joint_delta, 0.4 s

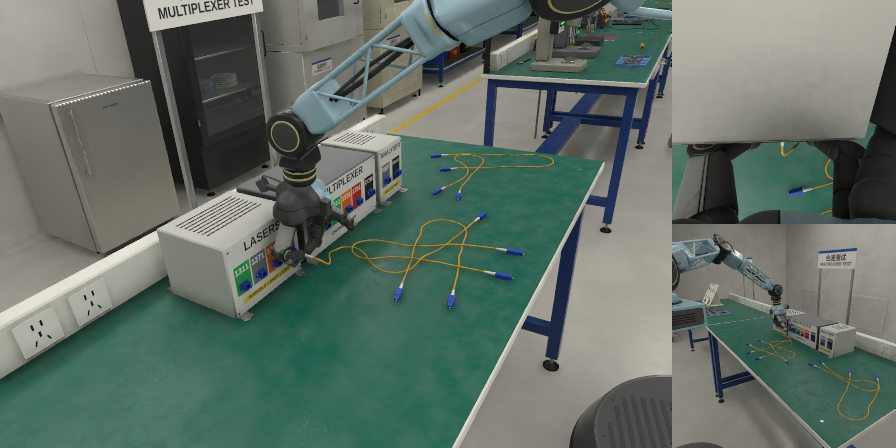R joints -36 75 -42 68 45 49 99, 893 192 59, 10 -10 -99, -30 -95 6, 6, tips 0 -16 156, 30 125 157, 0 13 159, -30 126 155. Torso joints 609. Camera 516 1005 585, 31 -83 -46, -95 -32 -7

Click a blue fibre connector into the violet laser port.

R512512496470500514523494t500520487i500502498m500468475r500500500
